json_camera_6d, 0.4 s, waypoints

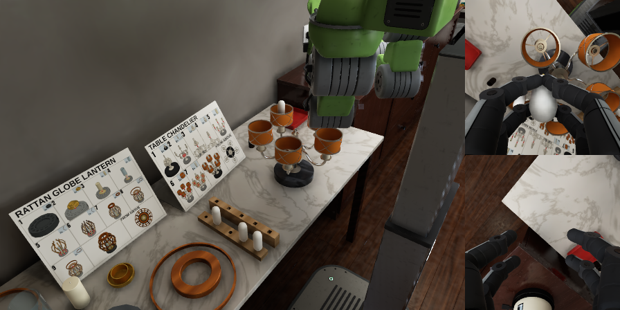R 540 -372 1427, 8 81 58, -99 11 -2, 60, tips 19 -38 147, 18 38 147, -18 38 146, -18 -38 147. L 310 -291 1243, 6 82 57, 2 57 -82, 0, tips 19 5 145, 18 -7 145, -18 -9 145, -18 9 146. Base. Camera 923, -8 -81 -58
{"right": {"position": [0.540, -0.372, 1.427], "rotation": [0.085, 0.573, -0.815, -0.993, 0.114, -0.023], "gripper": 0.060, "thumb": [0.019, -0.038, 0.147], "index": [0.018, 0.038, 0.147], "middle": [-0.018, 0.038, 0.146], "ring": [-0.018, -0.038, 0.147]}, "left": {"position": [0.310, -0.291, 1.243], "rotation": [0.998, -0.062, -0.017, 0.022, 0.572, -0.820], "gripper": 0.000, "thumb": [0.019, 0.005, 0.145], "index": [0.018, -0.007, 0.145], "middle": [-0.018, -0.009, 0.145], "ring": [-0.018, 0.009, 0.146]}, "base": [0.000, 0.000, 0.000]}

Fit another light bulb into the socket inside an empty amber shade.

{"right": {"position": [0.540, -0.372, 1.427], "rotation": [0.085, 0.573, -0.815, -0.993, 0.115, -0.023], "gripper": 0.060, "thumb": [0.019, -0.038, 0.147], "index": [0.018, 0.038, 0.146], "middle": [-0.018, 0.038, 0.146], "ring": [-0.018, -0.038, 0.147]}, "left": {"position": [0.353, -0.225, 1.298], "rotation": [0.975, -0.173, 0.136, 0.211, 0.551, -0.808], "gripper": 0.000, "thumb": [0.018, -0.001, 0.142], "index": [0.018, 0.004, 0.140], "middle": [-0.018, 0.001, 0.141], "ring": [-0.018, -0.002, 0.141]}, "base": [0.000, 0.000, 0.000]}
